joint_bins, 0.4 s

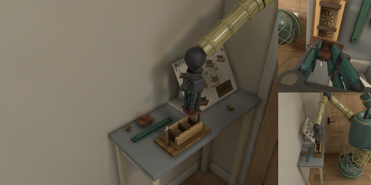R joints 134 23 43 112 -56 -56 -6, 667 -58 168, 0 -1 -100, 92 -40 0, 25. Torso joints 644. Camera 301 778 805, 53 -66 -53, -80 -59 -6

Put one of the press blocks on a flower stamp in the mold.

116 123 126 127 118 138 113 37 128
